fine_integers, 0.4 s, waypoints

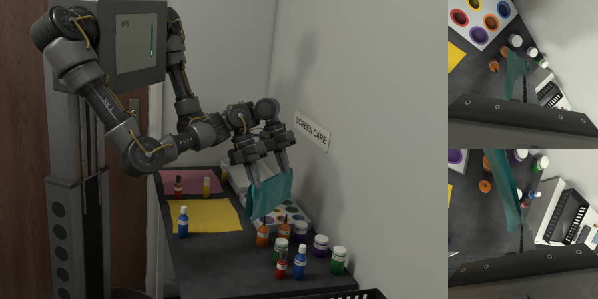R 558 -7 265, 44 -13 -89, 85 -24 46, 3. L 602 157 263, 44 -12 -89, 86 -23 45, 3. Base. Camera 894 -1133 797, -35 87 -34, 92 39 7
55796,-736,26457,21729,16474,3969,283,60154,15692,26301,21749,16641,3956,288,0,0,0

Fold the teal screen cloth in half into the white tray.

55846,-85,26637,21892,16132,3998,78,60828,16217,26515,21929,16194,4034,28,11,0,-9
